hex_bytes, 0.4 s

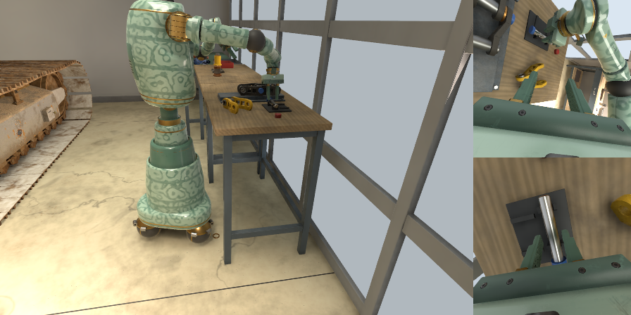R 201 372 1510, 5 97 -24, -98 0 -18, 35. L -6 159 1630, 54 64 -55, 13 -71 -70, 51. Base. Camera 1281, 1 44 90, 100 -2 0

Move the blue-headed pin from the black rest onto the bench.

7BB80A906800800800AF0800800800800800800885800800800
